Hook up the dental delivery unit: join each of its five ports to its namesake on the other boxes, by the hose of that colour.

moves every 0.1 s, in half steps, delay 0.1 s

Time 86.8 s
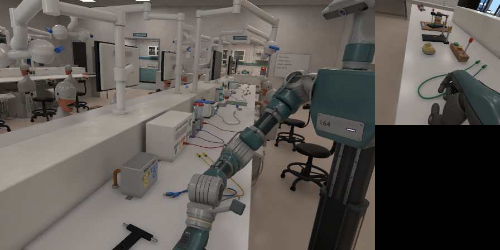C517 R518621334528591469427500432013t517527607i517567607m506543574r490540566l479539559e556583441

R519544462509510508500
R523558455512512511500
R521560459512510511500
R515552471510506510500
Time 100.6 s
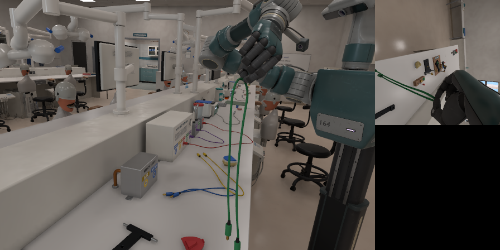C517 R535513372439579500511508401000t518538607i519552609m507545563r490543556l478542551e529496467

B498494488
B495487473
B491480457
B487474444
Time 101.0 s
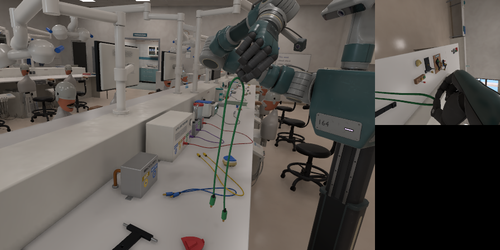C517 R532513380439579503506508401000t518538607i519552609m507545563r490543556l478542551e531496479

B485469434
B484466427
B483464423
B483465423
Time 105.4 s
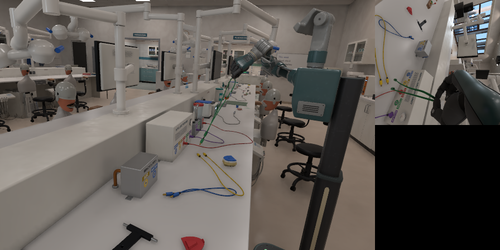C517 R569527557451580534444501417000t518538607i519552609m507545563r490543556l478542551e641509630

R529572554486502485500e589556530
R525574570486508481500e595548524
R522574578486510481500
R522576578488512482500
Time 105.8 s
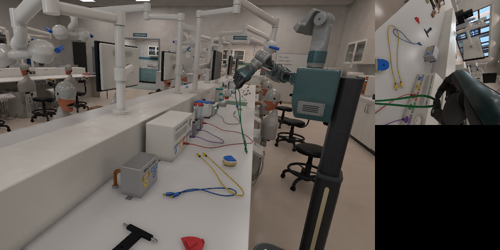C517 R574541568460587528442500418000t518538607i519552609m507545563r490543556l478542551e659519635

R520576580488512482500
R520576580486512481500
R520576580485512483500
R522576578487512484500
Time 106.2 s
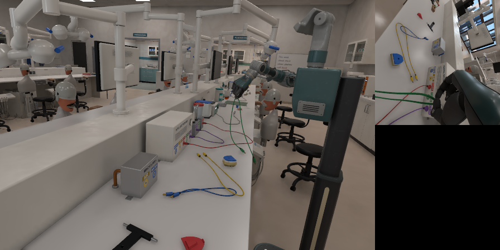C517 R579557585474594522436500423000t518538607i519552609m507545563r490543556l478542551e675526635

R522574578487512484500
R520574577485512483500
R518574576486512485500
R517574570486510485500
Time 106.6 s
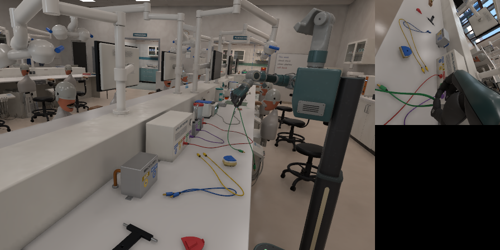C517 R583572601487598513430500429000t518538607i519552609m507545563r490543556l478542551e684529634

R518572566487510487500
R517572560486510488500
R515570559486510488500
R515570559486510488500e493514500
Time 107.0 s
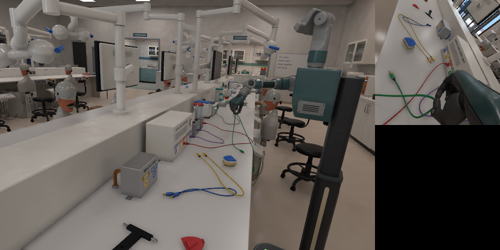C517 R588590617497600502424500435000t518538607i519552609m507545563r490543556l478542551e686532633

R515570559488510489500e487514501
R515572559488510489500e484516501
R518572559486510488500
R516570557486510488500
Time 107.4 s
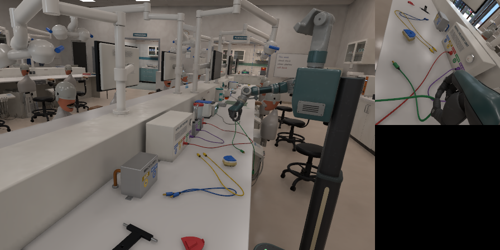C517 R591603627504600494420500440000t518538607i519552609m507545563r490543556l478542551e683535633

R515570559486510488500
R515570559485508490500
R517572560487510491500
R517570560487510491500
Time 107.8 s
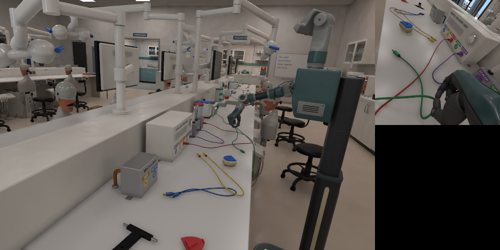C517 R594617640511598482417500445000t518538607i519552609m507545563r490543556l478542551e675543633

R516568557487508491500
R514560551488508492500
R509544536492506494500
R508526520495504497500
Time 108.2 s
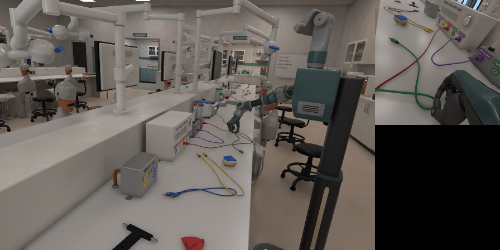C517 R597631651516595472413500450000t518538607i519552609m507545563r490543556l478542551e663552630

R504510508
R503502502
R502498497501500498500
hold
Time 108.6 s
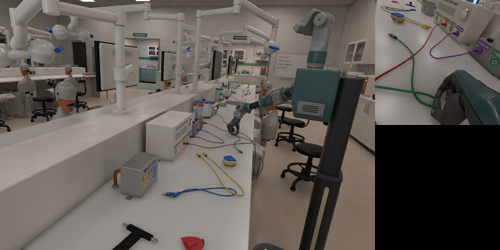C517 R598633653516594470413499451000t518538607i519552609m507545563r490543556l478542551e660553629

hold
hold
hold
R499498497
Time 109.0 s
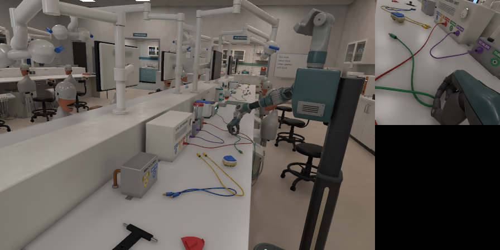C517 R598633653517594470413500451000t518538607i519552609m507545563r490543556l478542551e660553629

R498498496
R498498496
hold
hold
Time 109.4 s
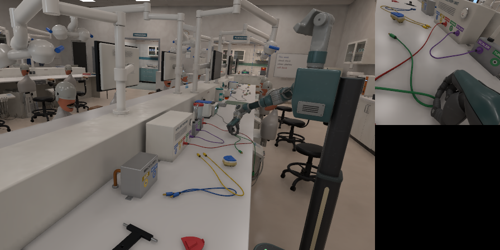C517 R598633653517594470413500451000t518538607i519552609m507545563r490543556l478542551e660553629

hold
hold
hold
hold
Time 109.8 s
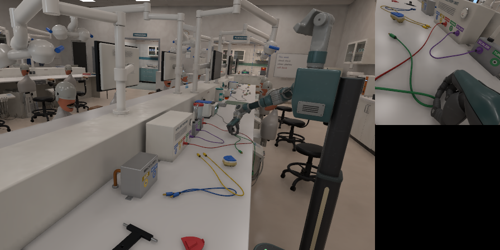C517 R598633653517594470413500451000t518538607i519552609m507545563r490543556l478542551e660553629

hold
hold
hold
hold
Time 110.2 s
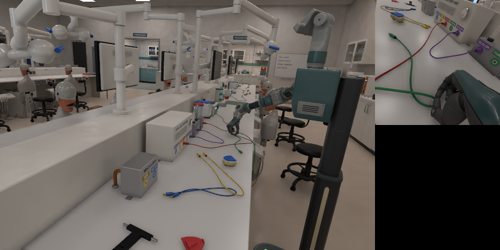C517 R598633653517594470413500451000t518538607i519552609m507545563r490543556l478542551e660553629

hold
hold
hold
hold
